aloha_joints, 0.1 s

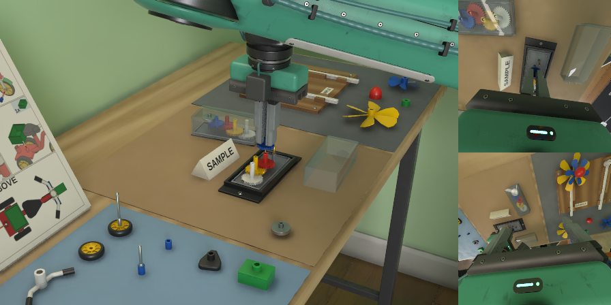R joints 104 15 -87 81 -77 99 -112, 611 -2 238, 0 0 -100, 0 -100 0, 110. L joints 109 34 -117 115 99 -70 -11, 508 130 60, 0 0 -100, -100 -8 0, 6. Torso joints 533. Camera 71 906 503, 48 -74 -47, -83 -55 1
[1.908, 0.600, -2.035, 1.999, 1.720, -1.217, -0.187, 0.06, 1.823, 0.257, -1.519, 1.416, -1.348, 1.720, -1.960, 1.00, 0.533]

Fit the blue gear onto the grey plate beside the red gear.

[1.900, 0.598, -2.039, 2.000, 1.709, -1.211, -0.183, 0.05, 1.823, 0.257, -1.520, 1.416, -1.348, 1.720, -1.960, 1.00, 0.533]
